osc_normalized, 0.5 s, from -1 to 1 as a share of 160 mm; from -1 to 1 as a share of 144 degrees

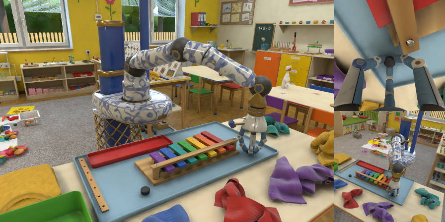R 676 96 25, 0 0 -100, -47 88 0, 24, tips 0 -19 146, 17 10 146, -17 10 147. Base. Camera 1041 -669 466, -70 63 -34, 67 74 1

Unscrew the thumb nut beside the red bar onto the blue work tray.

[0.001, 0.000, -0.012, 0.000, 0.000, 0.000, 0.88, 0.000, 0.000, 0.000, -0.010, 0.001, 0.000, 0.001, -0.010, 0.004, 0.000, 0.000, 0.000]
